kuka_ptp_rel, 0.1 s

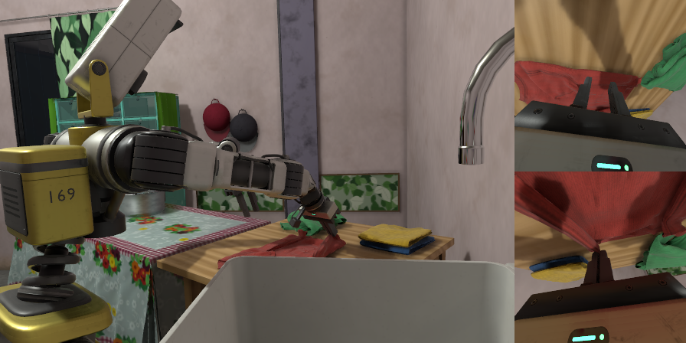R joints 77 5 -90 40 -126 51 -130, 711 -91 50, 61 -3 -79, 4 100 0, 2. L joints 75 28 -71 84 69 -85 -39, 554 102 121, 25 -15 -96, 97 0 25, 31. Torso joints 307. Base. Camera -324 -832 400, 69 71 -12, 71 -70 -5

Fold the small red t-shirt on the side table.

R: PTP_REL {A1 -0.32, A2 -0.51, A3 -0.11, A4 -0.80, A5 -0.06, A6 -0.44, A7 -0.04}
R: GRIP(0.1)
